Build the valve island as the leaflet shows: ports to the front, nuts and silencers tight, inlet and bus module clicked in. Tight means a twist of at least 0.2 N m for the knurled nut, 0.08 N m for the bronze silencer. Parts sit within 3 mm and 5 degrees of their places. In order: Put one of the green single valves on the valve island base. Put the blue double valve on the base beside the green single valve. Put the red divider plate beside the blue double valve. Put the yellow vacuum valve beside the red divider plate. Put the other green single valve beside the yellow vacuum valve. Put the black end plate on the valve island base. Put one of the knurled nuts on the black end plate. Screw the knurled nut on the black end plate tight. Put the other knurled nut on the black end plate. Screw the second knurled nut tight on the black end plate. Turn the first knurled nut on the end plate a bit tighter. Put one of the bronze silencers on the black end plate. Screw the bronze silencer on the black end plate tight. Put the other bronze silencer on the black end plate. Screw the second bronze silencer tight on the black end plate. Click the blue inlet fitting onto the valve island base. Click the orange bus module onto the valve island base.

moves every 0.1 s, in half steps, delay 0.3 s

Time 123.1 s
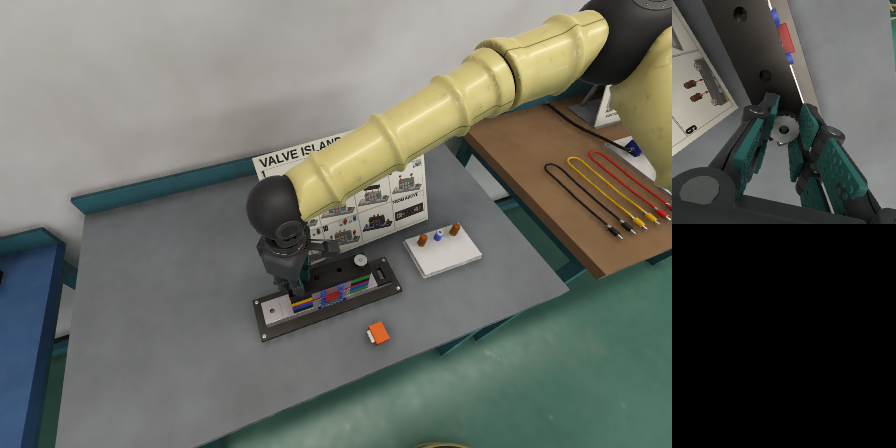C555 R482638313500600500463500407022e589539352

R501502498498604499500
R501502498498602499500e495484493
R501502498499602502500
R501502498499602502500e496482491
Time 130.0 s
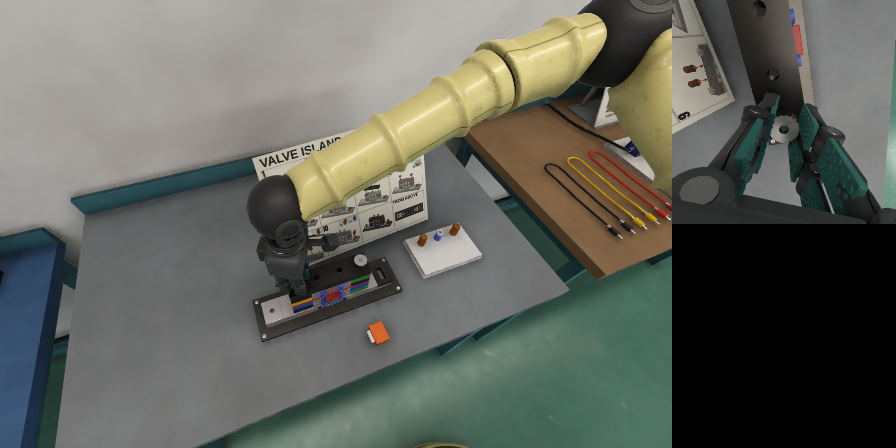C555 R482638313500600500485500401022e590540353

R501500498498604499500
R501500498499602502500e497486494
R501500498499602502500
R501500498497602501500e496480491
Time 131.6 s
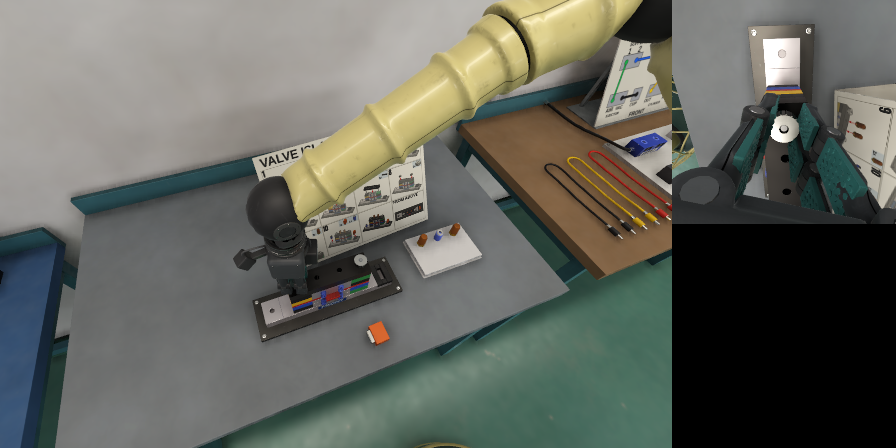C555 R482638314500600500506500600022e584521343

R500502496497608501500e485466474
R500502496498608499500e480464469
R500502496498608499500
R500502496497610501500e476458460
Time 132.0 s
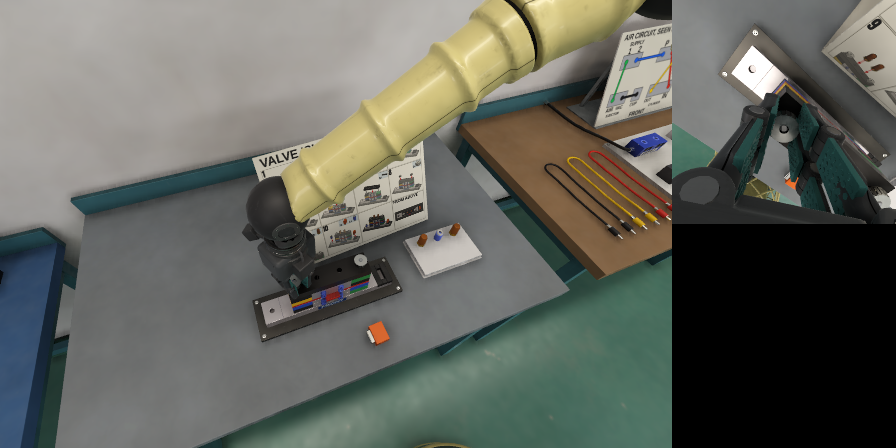C555 R482638314500600501576500565022e580514338

R500502496497612501500e474458456
R500502496498616499500e469456449
R500502496500618500500e463456442
R501504494500618500500
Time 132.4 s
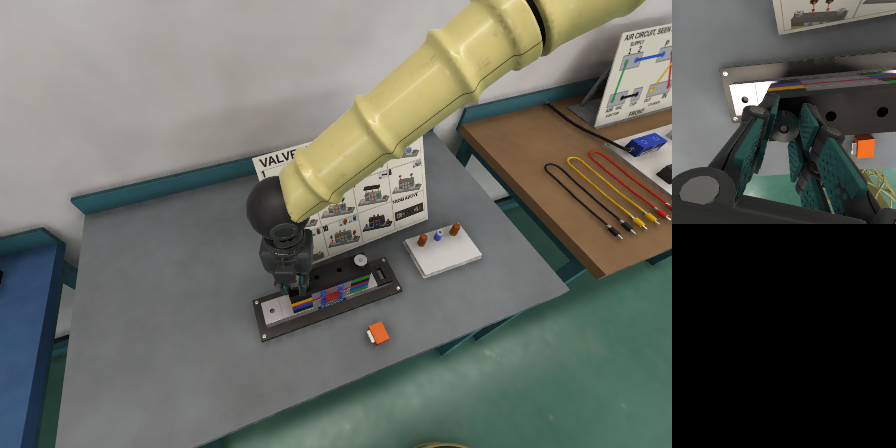C555 R482638314500600500599500488022e575505330

R500502496498586499500e469468449
R500502496498538499500
hold
R500502496500500500500
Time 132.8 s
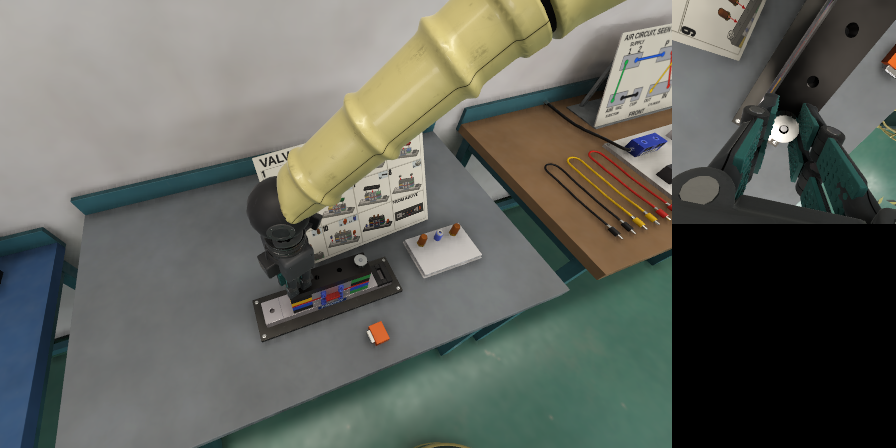C555 R482638314500600500553500415022e568495317

hold
R500502496500500500510
hold
R500502496
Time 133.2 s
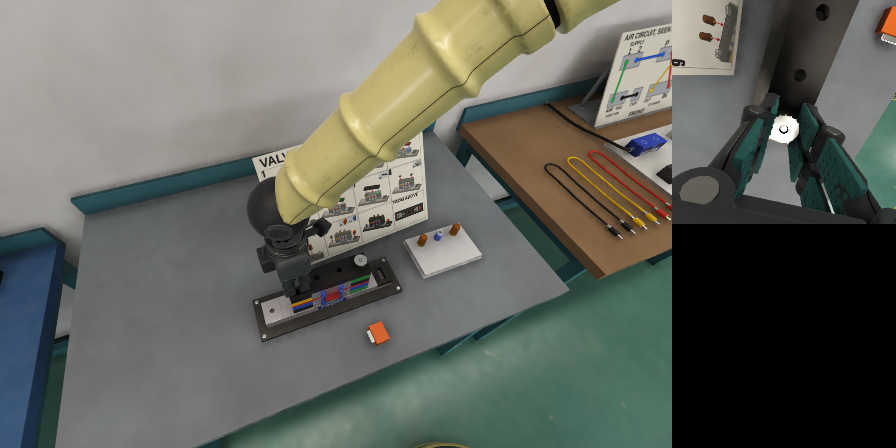C555 R482638314500600500538501408022e566493314

hold
R498500499500498500500
R498500499500468500500e513516526
R500498500500422500500
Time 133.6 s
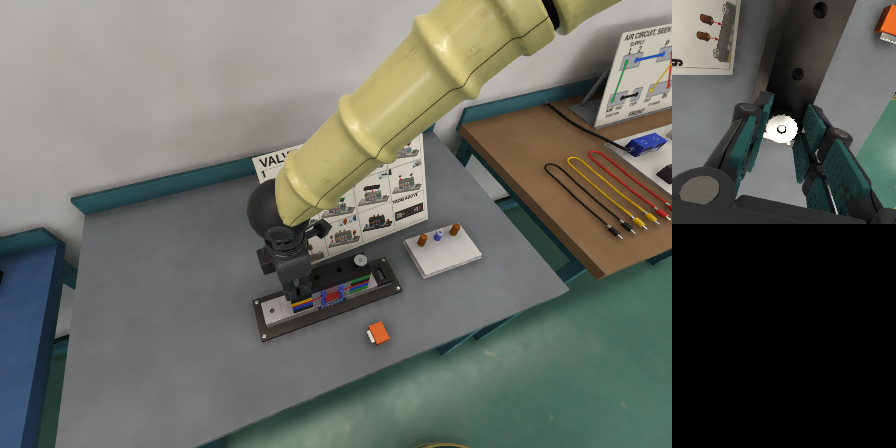C555 R482639313500600500538500407032e566493314

R502500501500394500500e536544563
R502500501500386500500e536548563
R500500500500386500500e533548557
R498500499502386501500e530548550
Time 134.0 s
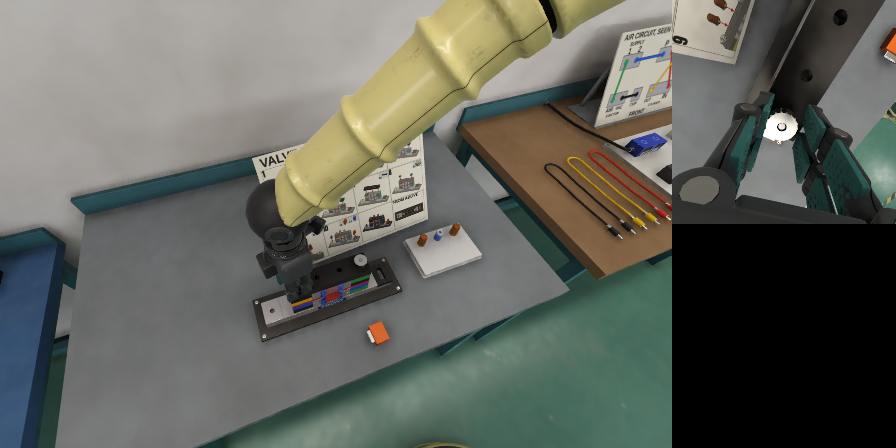C555 R482638313500600500562500421032e569496319

R498500499502386501500e527548547
R500500500503388499500
R500500500501390498500e521542536
R499498497500392500500
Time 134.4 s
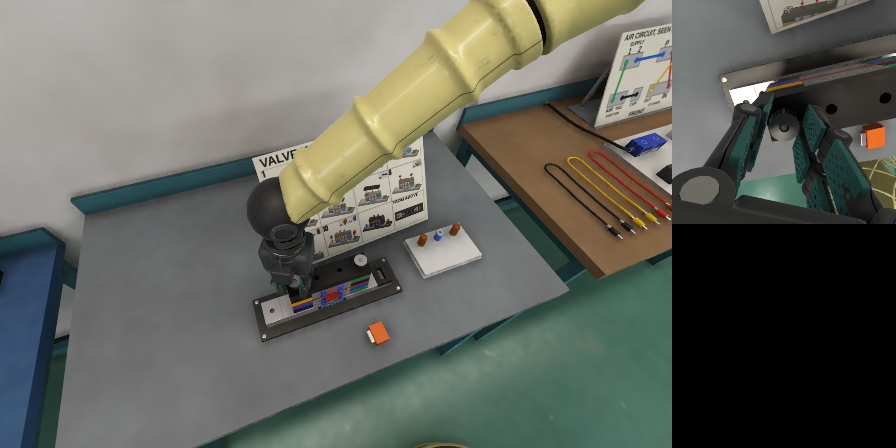C555 R482639313500600500600500496032e576506331

R500500500500392500500e520540531
R502500501502394501500
R500500500500396500500e514536524
R498498499500396500500
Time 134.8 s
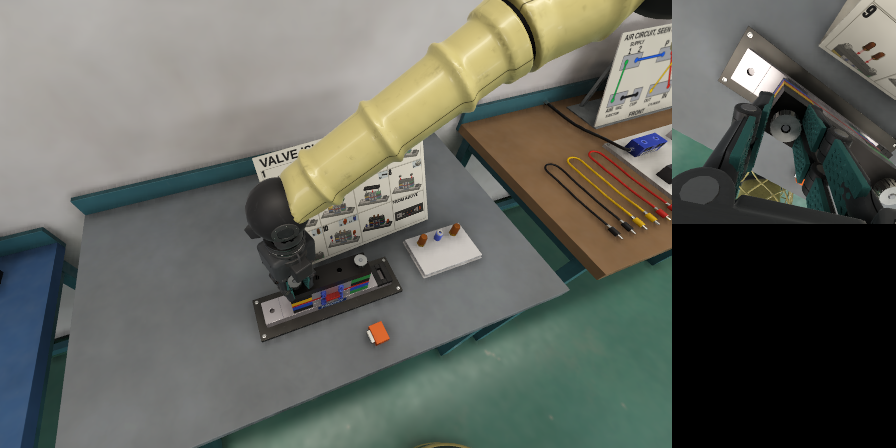C555 R482639313500600500570500572032e581515339

R501500498502396501500e511530517
R501500498502396501500e511532517
R501500498501394498500
R498500499500396500500e508526514
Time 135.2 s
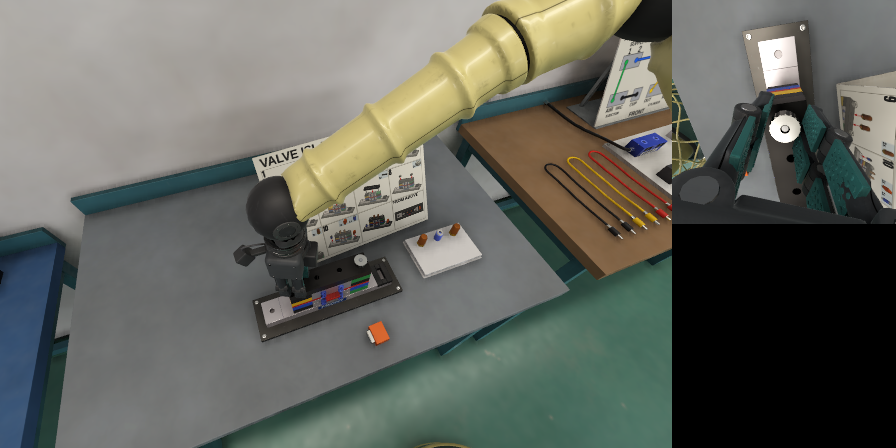C555 R482638313500600500498500600032e584523344

R498500499502396501500e510528515
R500500500502396501500
R500500500500396500500e508522511
R501500498501396498500e507524513
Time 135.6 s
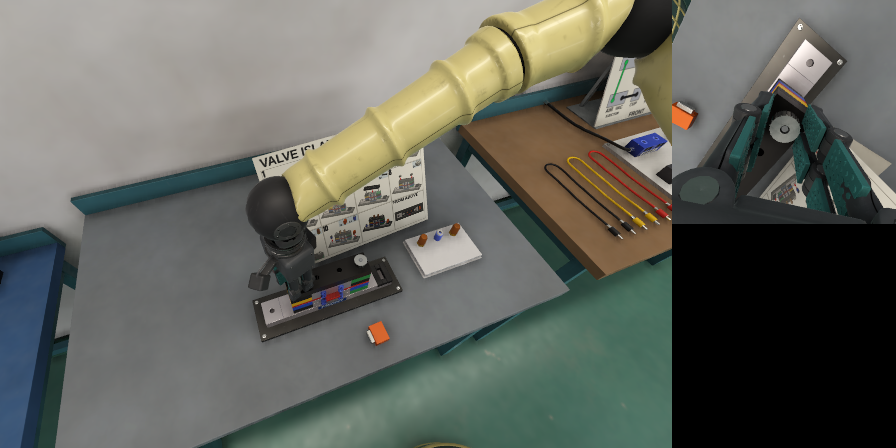C555 R482638313500600500427500569032e586528347

R500500500503396499500
R500498500502396501500e507520508
R499500497500394500500
R500500500500394500500e509520509
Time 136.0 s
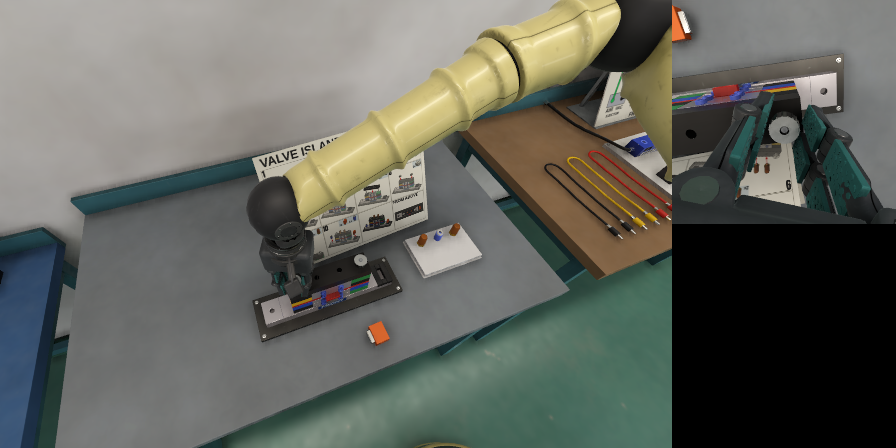C555 R483639313500600500400500496032e588534350

R500500500500396500500
R501500498500398500500e505520507
R499498497502424501500
R498500499502458501468
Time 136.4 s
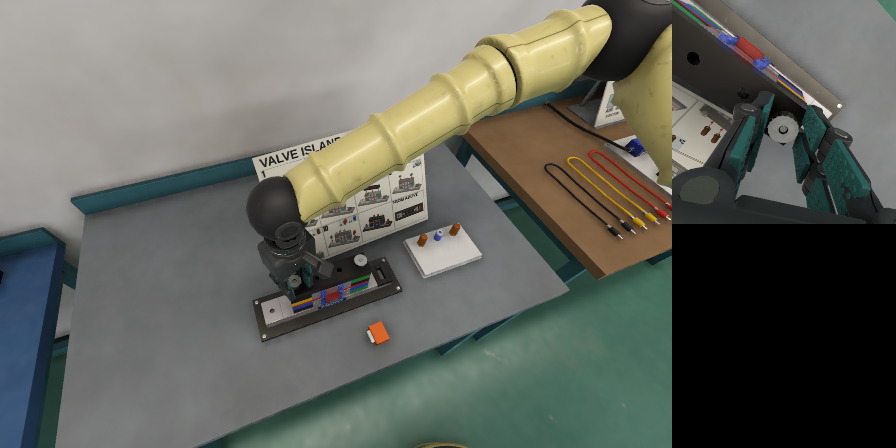C555 R482638313500600500433500426032e589538352

R500500500500482500500
hold
hold
R501500498500504500500
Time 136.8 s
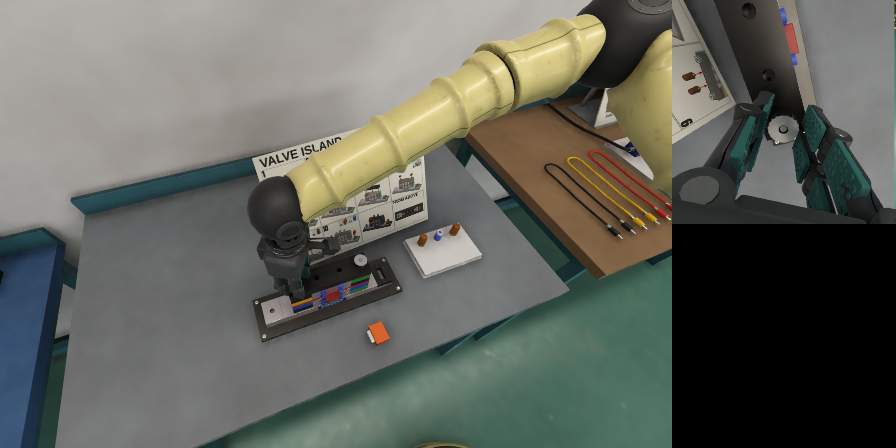C555 R482639313500600500482500402030e590540353

R501500498500536500500e498498499
R501500498498576499500
R501500498498596499500e496486495
R501500498498602499500
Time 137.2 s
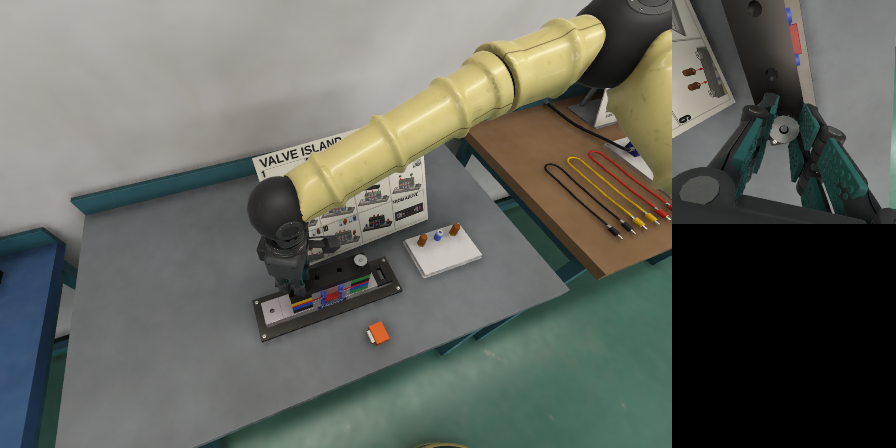C555 R482639313500600500484500401023e590540353

R501500498498604499500e498484495
R501500498498604499500
R501500498497602501500e497486494
R501500498499602502500
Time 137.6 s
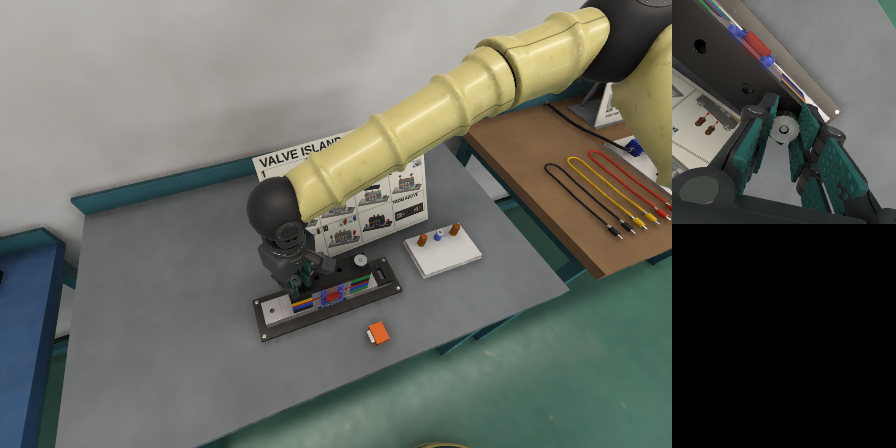C555 R482639313500600500427500431023e589537351

R501500498500602500500e495482493
R501500498498602499500
R501500498498602499500e494480490
R501500498500602500500
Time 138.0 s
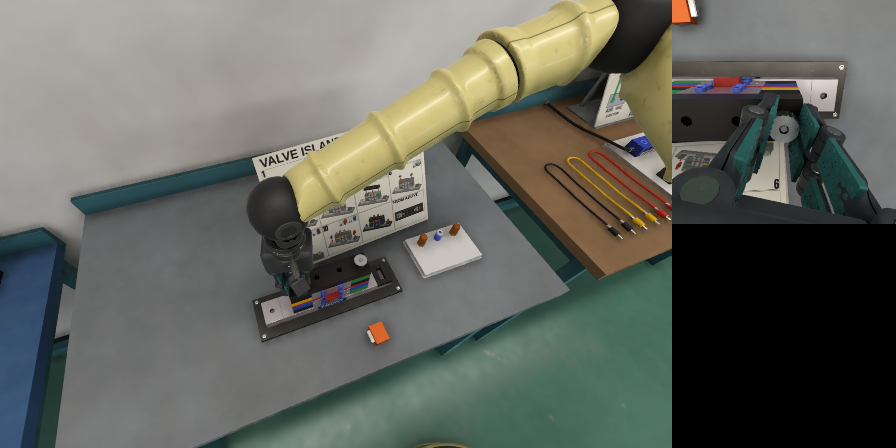C555 R482639313500600500400500502023e587533350

R501500498500602500500e493476487
R501500498498604499500
R501500498497606501500e492476486
R499500497499606502500e492474486
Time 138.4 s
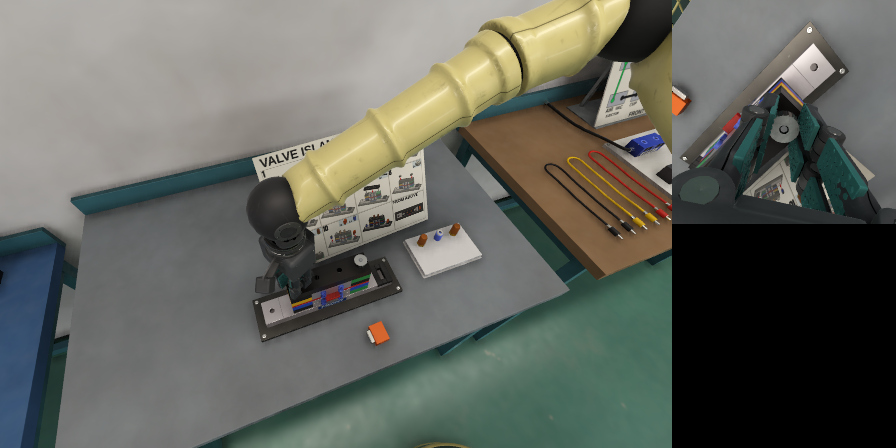C555 R482639314500600500430500571023e586528347

R500500496498606499500
R500500496498606499500e486468479
R500500496498606499500
R500500496498608499500e486468476
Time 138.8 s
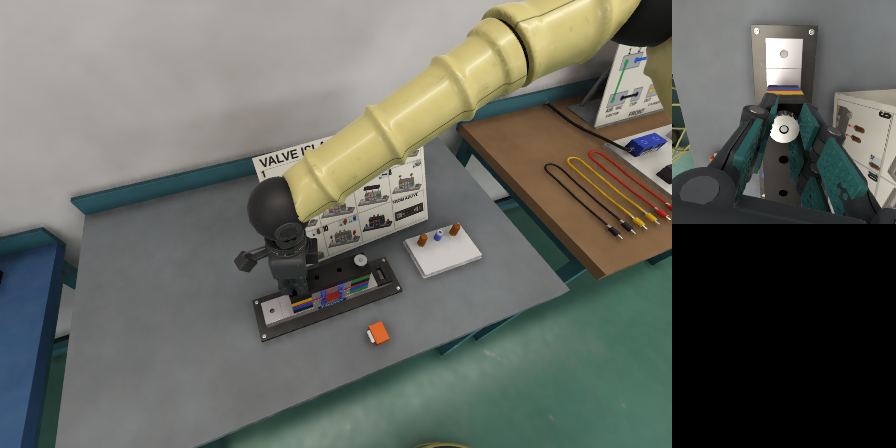C555 R482639314500600500501500600023e584523344

R500500496497608501500
R500500496497606501500e483466473
R500500496497606501500
R500500496497610501500e479462464
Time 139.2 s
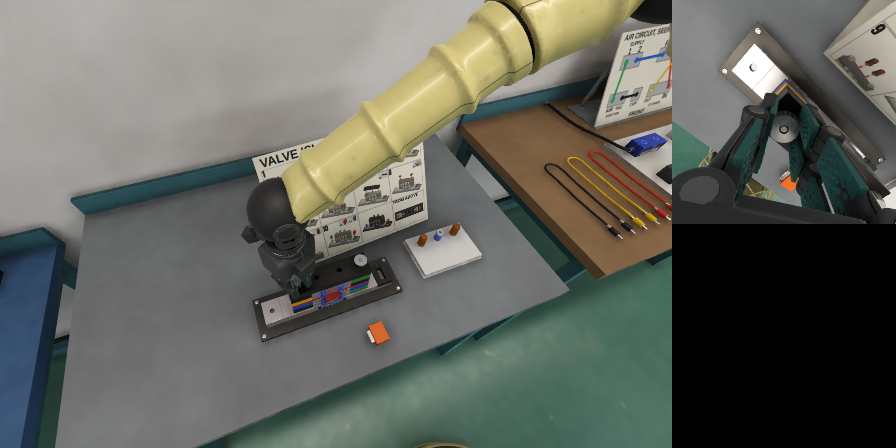C555 R482639314500600501573499568022e581515339

R500502496498612499500
R500502496498614499500e471458453
R500502496498618499500e469456449
R500502496498618499500e463454442
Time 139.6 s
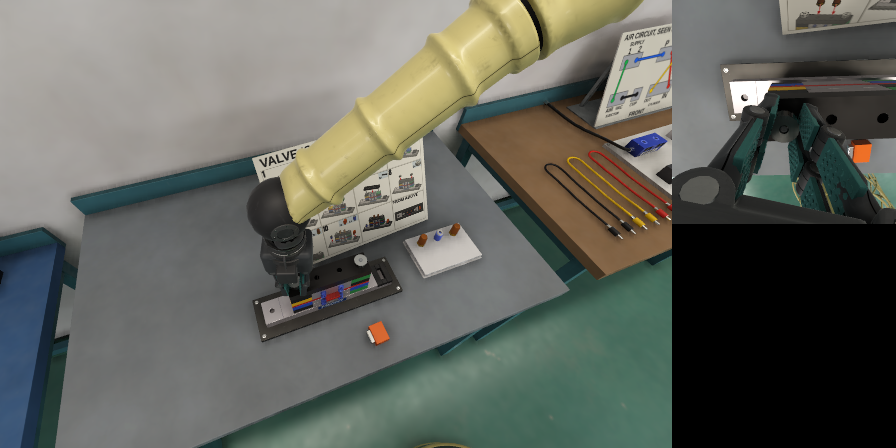C555 R482639314500600500600500493022e576507332

R500502496498606499500e463460442
R500502496500564500500
hold
hold
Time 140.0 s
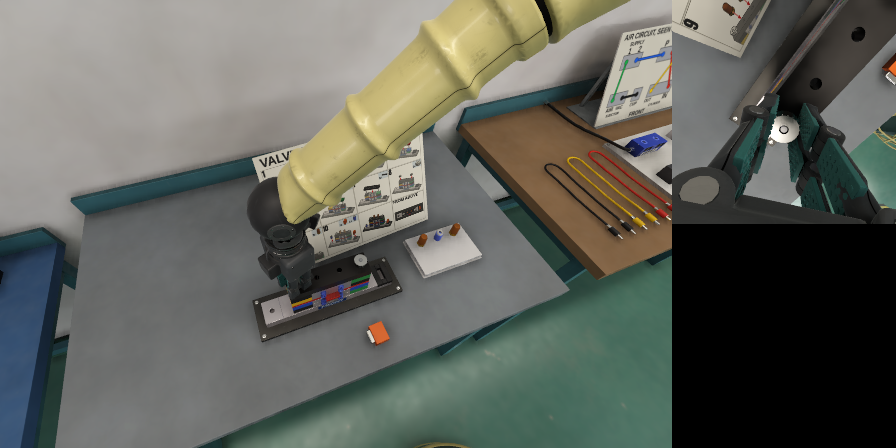C555 R482639314500600500559500419022e570497320

R500502496500500500510
hold
R499500497500498500500
R500498500500468500500e514514524
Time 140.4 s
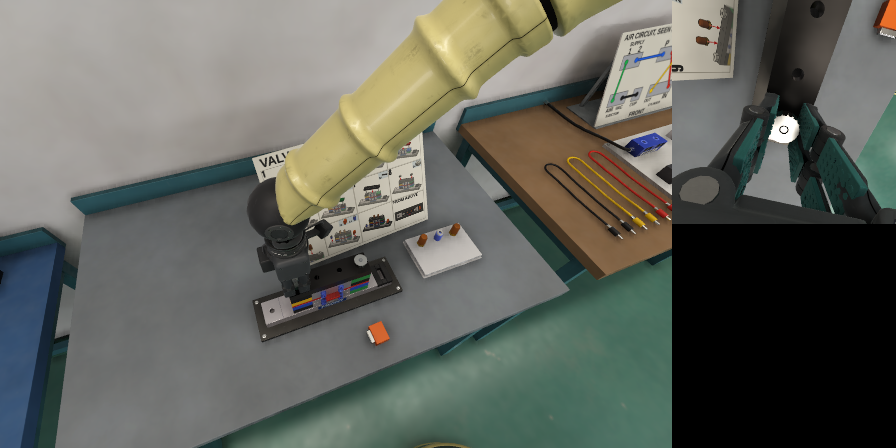C555 R482639314500600500533500406022e567494315

R500498500500422500500e530532550
R500500500500392500500e536544560
R500500500500384500500e536548560
R500500500502386501500e531548556
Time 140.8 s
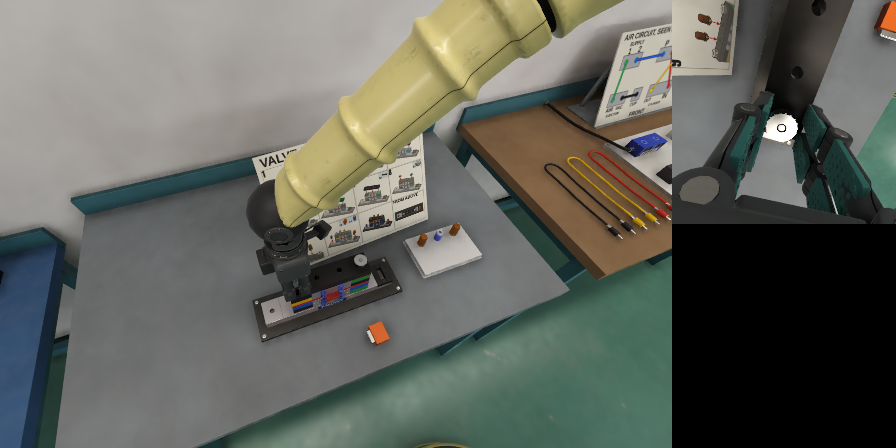C555 R482639313500600500542500409032e567495317

R500498500502388501500e528546549
R501500498503388499500e525546543
R500500500501390498500
R500500500500392500500e520542534
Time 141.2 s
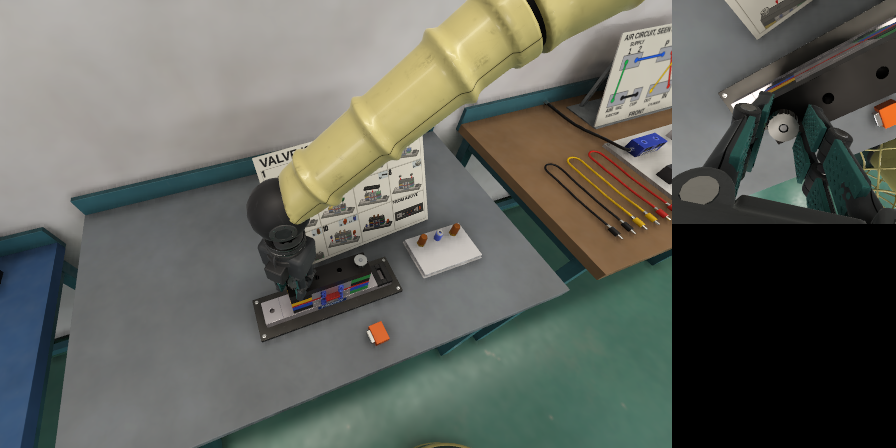C555 R482639313500600500595500470032e575504329

R498498499500392500500e521540532
R501500498500394500500
R500500500502394501500e514534524
R501500498502394501500
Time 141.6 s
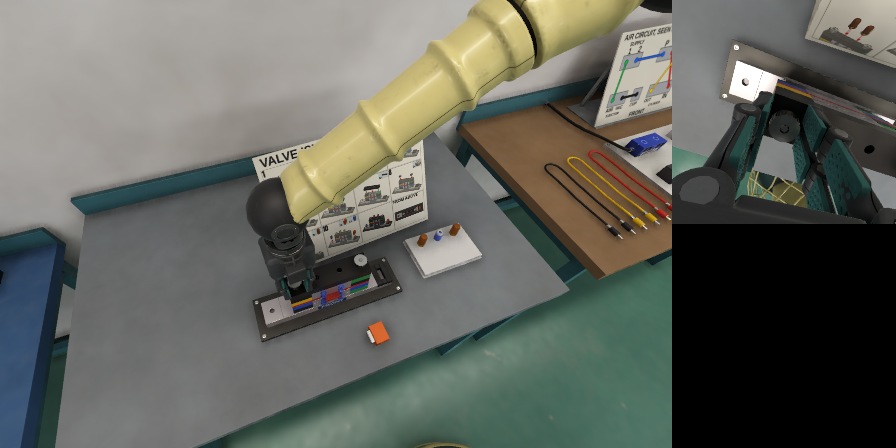C555 R482639313500600500586500551032e580514338

R500500500500394500500e513536523
R500500500501396498500
R500500500502396501500e509530516
R499500497502394501500
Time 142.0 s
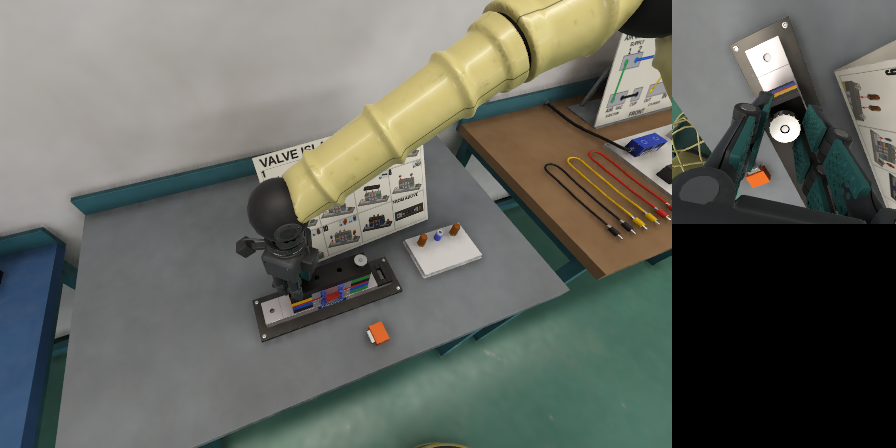C555 R482639313500600500523500597032e584521343

R501500498500394500500e510528515
R500500500501394498500e508532515
R498500499502396501500
R498500499502398501500e508520511
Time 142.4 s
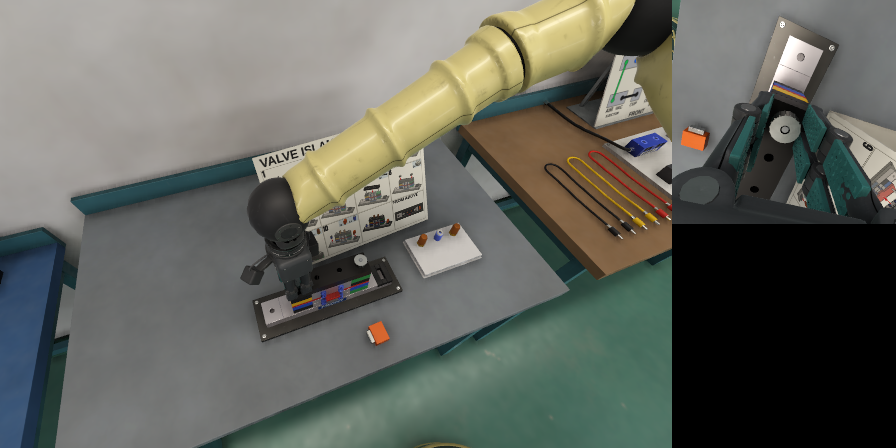C555 R482639313500600500446500584032e586527347

R501500498500398500500
R500498500500398500500e507520508
R500500500502400501500e507522508
R501500498502400501500
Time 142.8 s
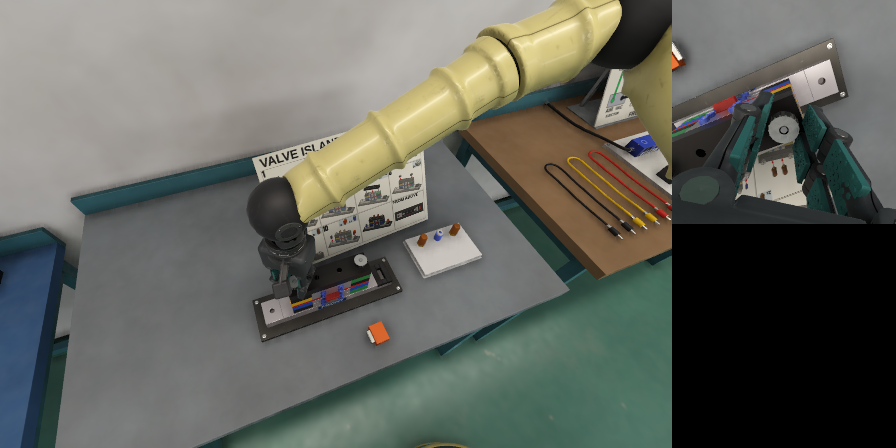C555 R482639313500600500402500522032e587533350

R500498500501400498500e502520508
R500500500501400498500
R498502499500398500500e503518506
R499500497502408501500
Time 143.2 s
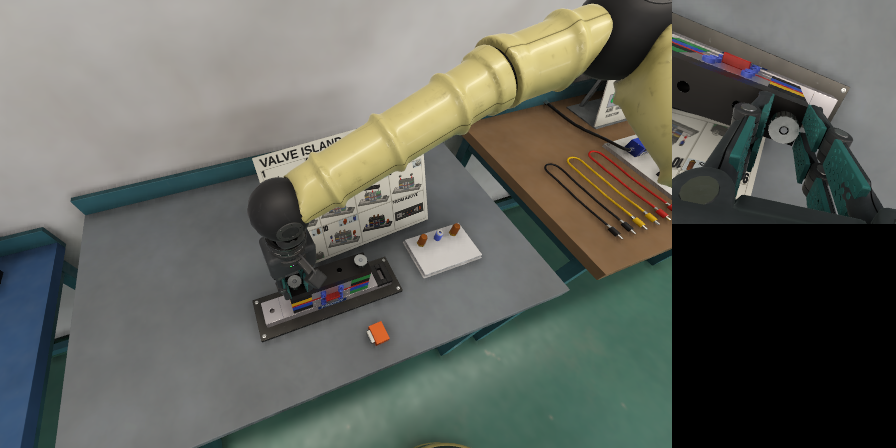C555 R482639313500600500415500448032e589537351

R501498498502440501500
R501498498500470500468
R500500500500488500500
hold
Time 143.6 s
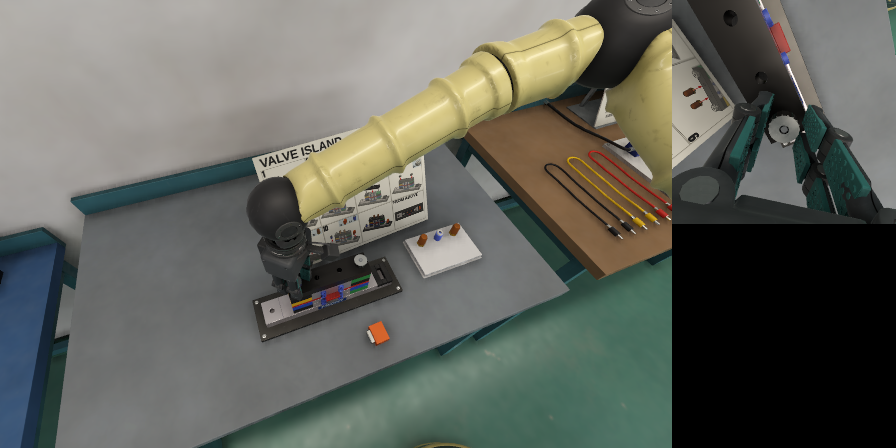C555 R482639313500600500472500404032e589540353

R501500498
R501500498500514500500e499506502
R501500498500552500500
R501500498498586499500e496490495
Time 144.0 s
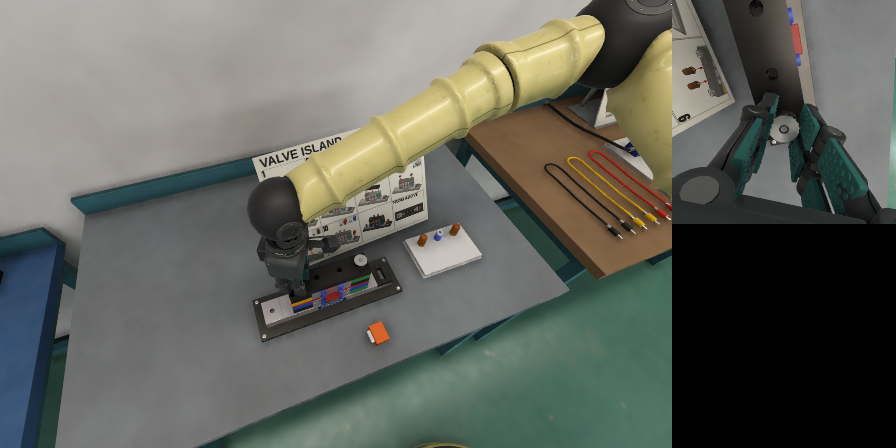C555 R482639313500600500486500401023e590540353

R501500498498600499500
R501500498498604499500e498484495
R501500498499604502500
R501500498499602502500e497486494
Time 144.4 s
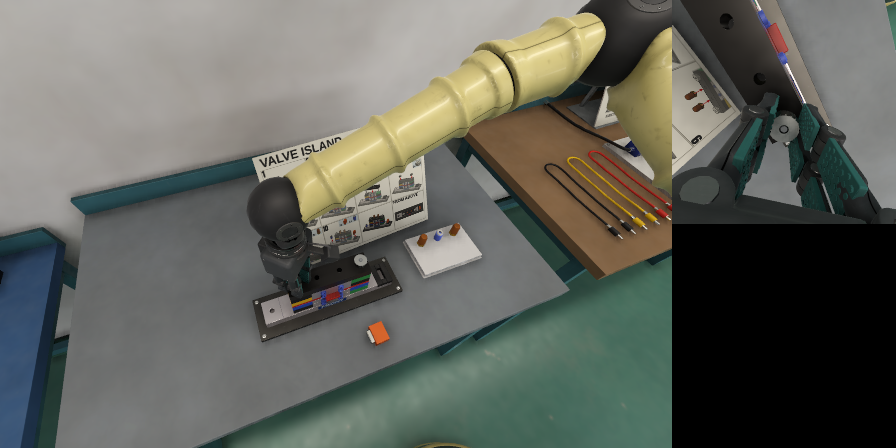C555 R482639313500600500452500412023e589539352

R501500498497602501500
R501500498497604501500e497484494
R501500498500604500500
R501500498500602500500e494478490
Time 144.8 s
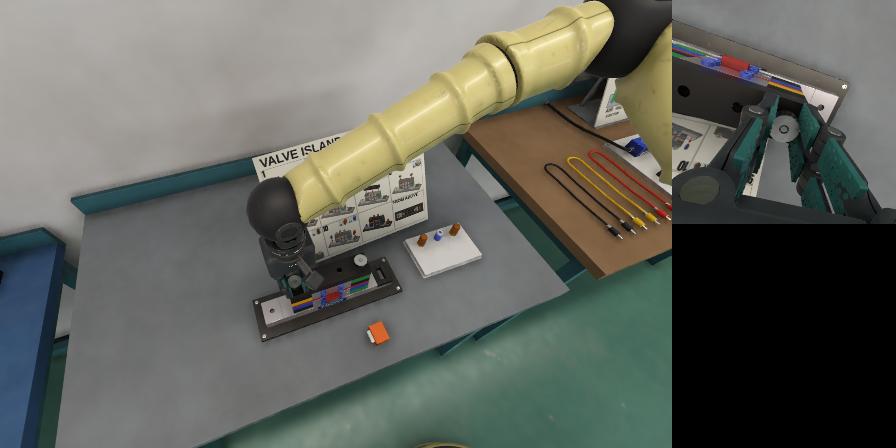C555 R482639313500600501405500470023e588536351

R501500498500602500500
R501500498498602499500e494480490
R501502498497602501500
R501502498497602501500e492480489
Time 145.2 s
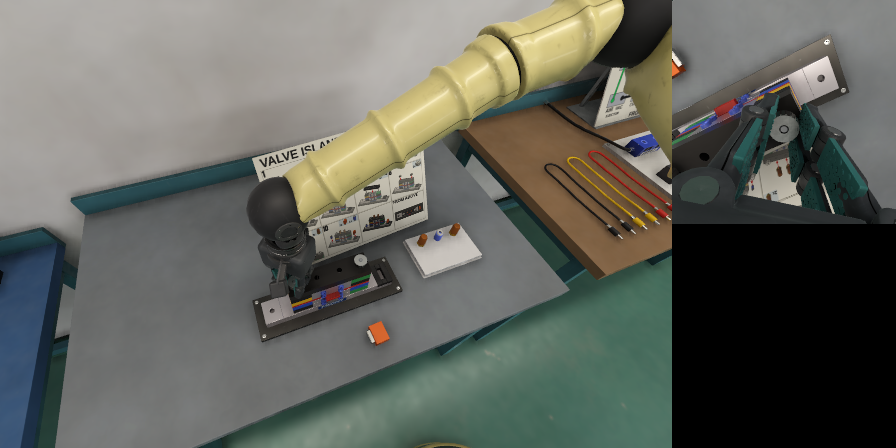C555 R482639313500600500411500546023e587531349

R501502498498604499500
R499502497498604499500e490474485
R499502497498604499500
R499502497498606499500e487472482
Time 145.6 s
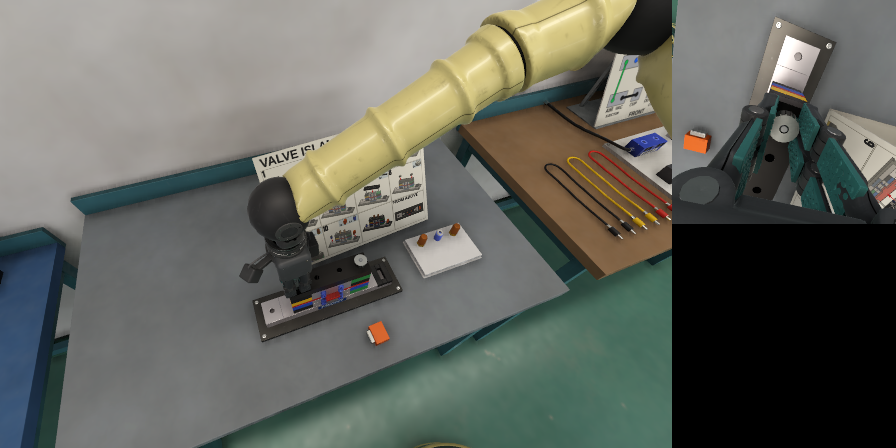C555 R482639314500600500468500595023e585526346

R502502496497606501500
R500502496497606501500e487468477
R500502496498608499500e484468475
R500502496498608499500
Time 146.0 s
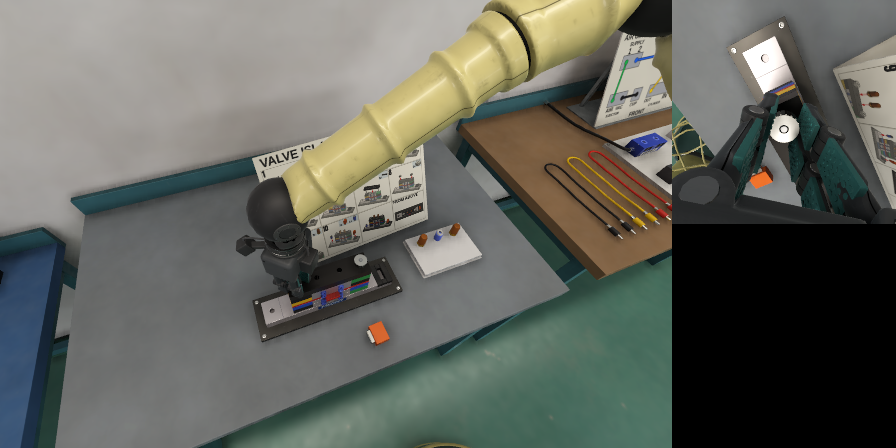C555 R482639314500600501545499589023e582520342

R500502496497608501500e480464469
R500502496498610499500
R500502496498612499500e475460459
R500502496500612500500
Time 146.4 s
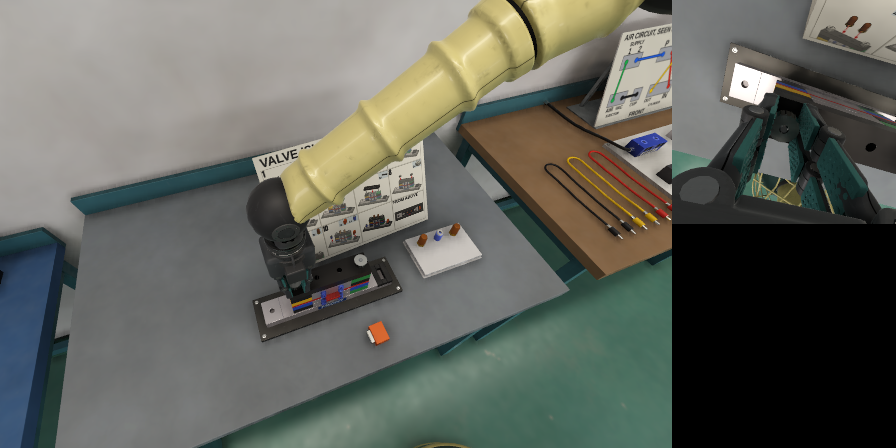C555 R482639314500600500596500529023e579512336

R500502496500612500500e470456450
R500504496498614499500
R500504496498598499500e467462448
R500504496500554500500
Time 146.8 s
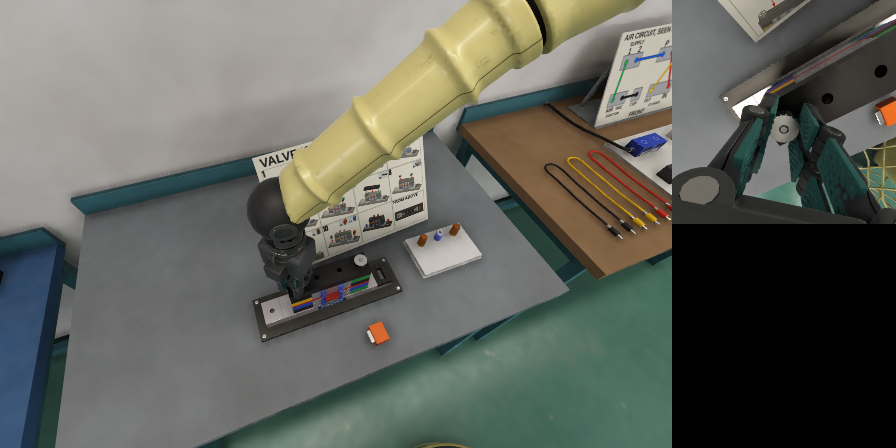C555 R482639314500600500585500448023e574502327

R500502496500516500500
hold
hold
R500502496500498500510
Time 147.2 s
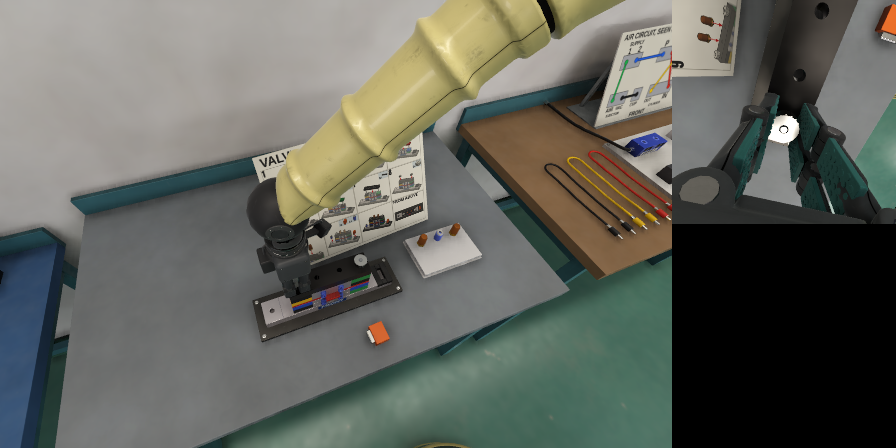C555 R482639314500600500535500406023e568495317

hold
hold
hold
R500500500500482500500
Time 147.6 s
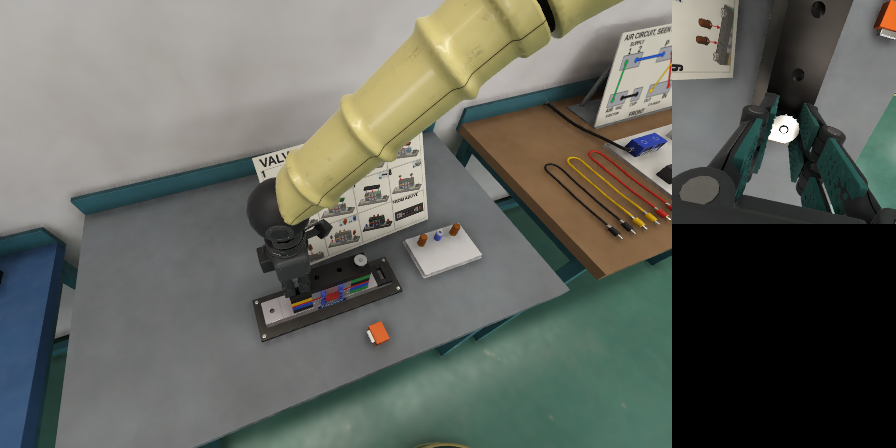C555 R482639314500600500534500406023e568495317

R500500500500440500500e523526537
R500500500500404500500e535542558
R500500500500390500500e535546558
R500500500500388500500e530546553
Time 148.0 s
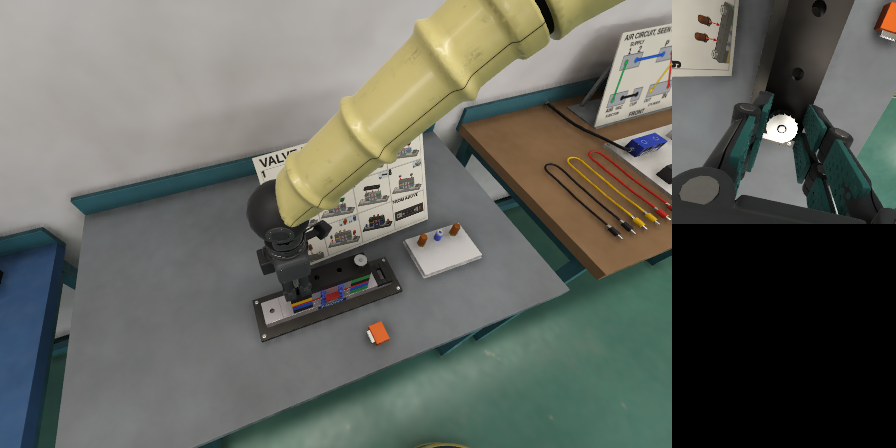C555 R482639313500600500540500408033e568495318

R498498499502390501500e529546547
R501498498502390501500e526544544
R501500498500390500500e524544540
R500500500500390500500e520540534
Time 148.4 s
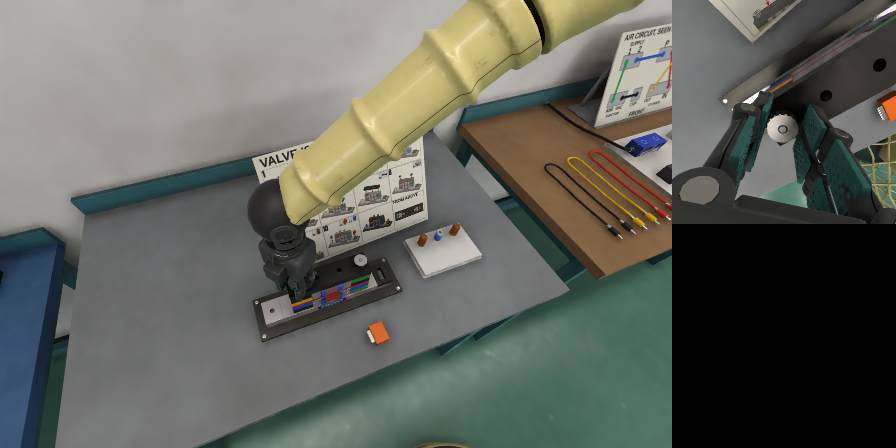C555 R482639313500600500593500462033e575505329

R500500500502392501500e518540530
R500500500503394499500
R500500500503394499500e513536523
R498500499500394500500
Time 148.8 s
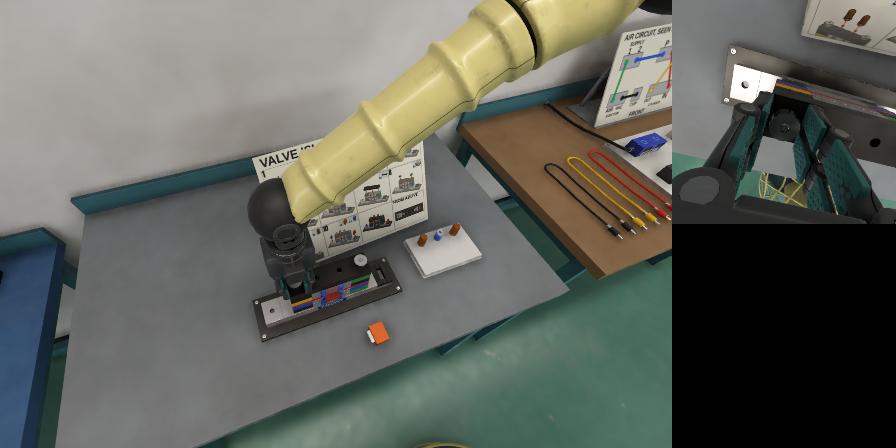C555 R482639313500600500590500543033e580514338

R500500500500394500500e514534521
R500500500500394500500
R501500498500394500500e511530517
R499500497502394501500e509530516
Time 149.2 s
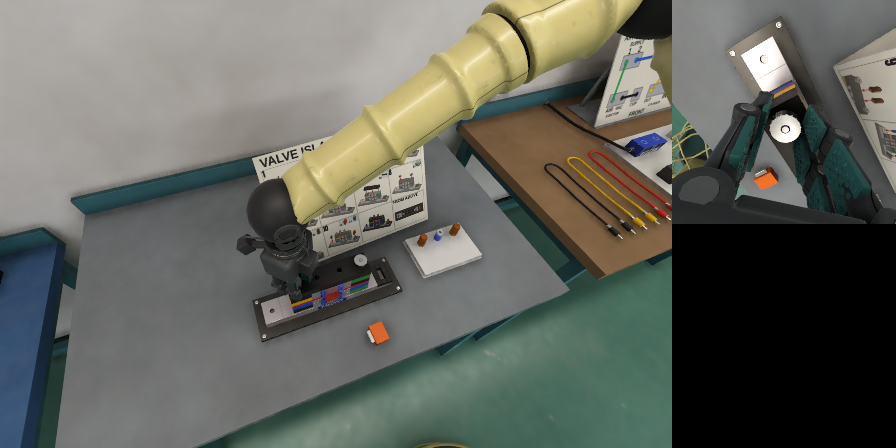C555 R482639313500600500531500595033e583522343

R500500500502394501500e510528515
R500500500503394499500
R498498499502396501500e508522511
R499498497500398500500
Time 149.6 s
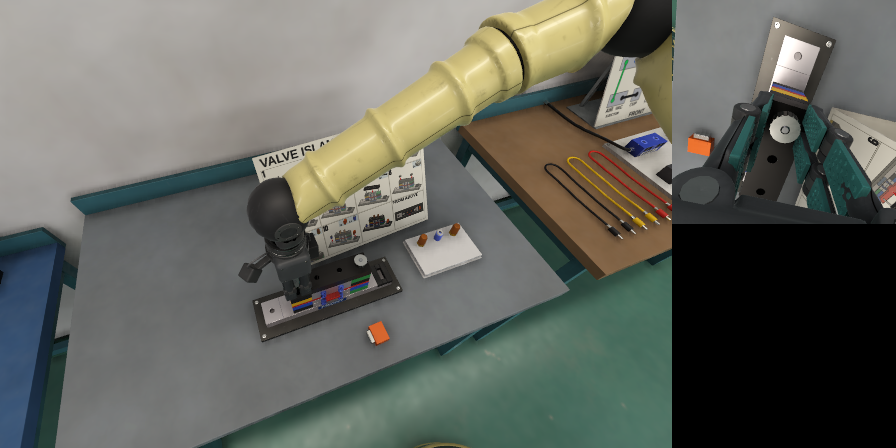C555 R482639313500600500453500589033e586528347

R503500499501400498500e508522511
R500500500502400501500
R498500499500398500500e506522510
R499500497501398498500
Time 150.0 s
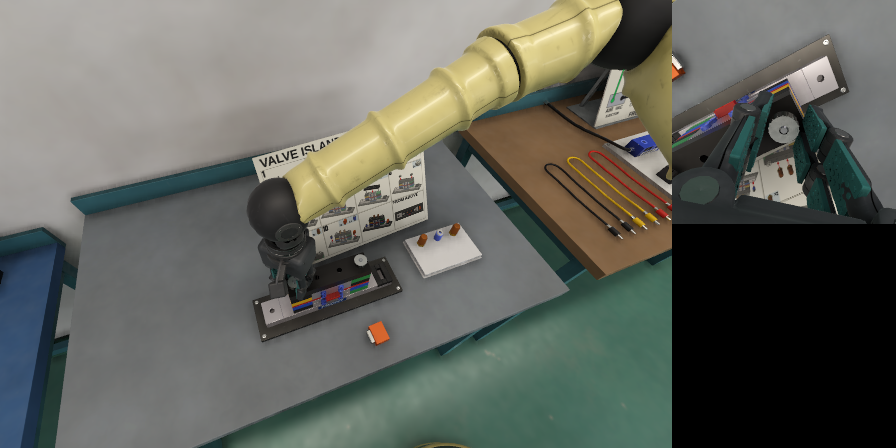C555 R482639313500600500404500529033e587533349

R500500500502410501500e505518507
R500500500500440500500
R501500498500470500467
R499500497500488500500
